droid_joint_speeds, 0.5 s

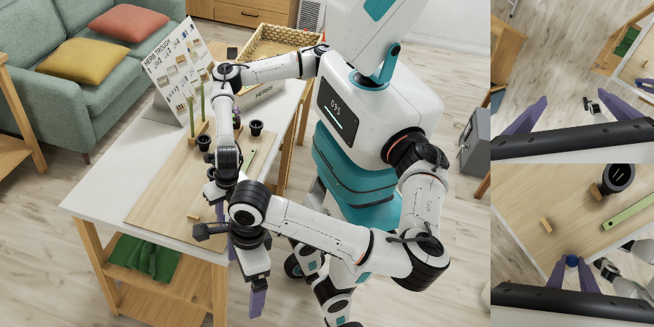R joints 80 16 -97 91 -100 80 -25, 437 -23 848, 0 0 -100, -98 -21 0, 28. L joints 106 52 -90 84 -82 103 -146, 505 327 1088, 0 0 -100, 0 -100 0, 128. Torso joints 394. Base. Camera 673 738 1874, -25 -67 -70, -95 32 4

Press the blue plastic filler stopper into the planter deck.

[0.15, 0.59, 0.07, 0.65, 0.09, 0.12, 0.02, 1.00, 0.00, 0.00, 0.00, 0.00, 0.00, 0.00, 0.00, 0.00, 0.000, 0.000, 0.000, 0.000]
